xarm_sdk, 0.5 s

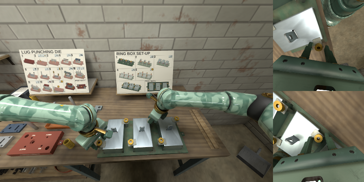R 441 -111 89, 16 20 -97, 78 -63 0, 42. L 323 164 93, -2 -3 -100, -83 55 0, 42. Base. Camera 137 -5 571, 76 -4 -65, -5 -100 0
right.set_servo_cartesian([441.0, -111.3, 89.0, -180.0, -14.6, 51.1])
right.set_gripper_position(325)
left.set_servo_cartesian([323.1, 164.2, 93.2, 179.9, -2.0, -123.4])
left.set_gripper_position(322)
base.move(0.0, 0.0, 0.0)

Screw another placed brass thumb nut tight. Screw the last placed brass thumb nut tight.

right.set_servo_cartesian([442.0, -110.0, 87.1, -180.1, -0.6, 61.3])
right.set_gripper_position(16)
left.set_servo_cartesian([324.0, 166.0, 93.9, 179.9, 0.0, -122.4])
left.set_gripper_position(0)
base.move(0.0, 0.1, 0.0)
